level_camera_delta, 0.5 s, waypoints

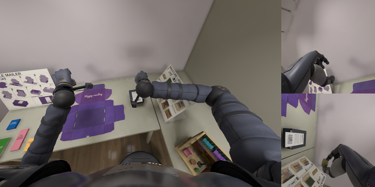R 38 426 424, 53 64 55, -71 -2 71, 9, tips 15 28 124, 16 60 126, 6 44 66, -10 41 60, -21 40 54. L -397 373 404, -35 70 62, 35 71 -61, 28, tips 14 -18 124, 15 -76 126, 6 -44 74, -10 -40 66, -21 -39 60. Base. Head 0 52. Camera 723, 0 79 61, 100 0 0

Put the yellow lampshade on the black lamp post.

R500528494500502500491t501507499i501494498m500500500r500500501l500500500 L500500500500500500499t500500500i500500500m500500500r500500500l500500500 B500500500
